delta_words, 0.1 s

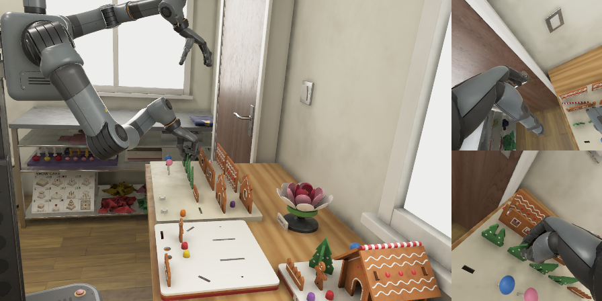R -120 441 1328, 0 100 1, 97 0 23, 1, tips 16 39 124, 24 57 125, 6 57 124, -13 40 64. L -115 84 1462, 0 100 0, -89 0 -47, 96, tips 17 13 122, 29 -106 123, 6 -107 125, -18 -107 121. Base. Camera 513, 2 29 96, 100 -8 0

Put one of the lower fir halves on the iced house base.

R up 11 close 1t502510496i500494498m500496498r500500497 L right 0 B500500500
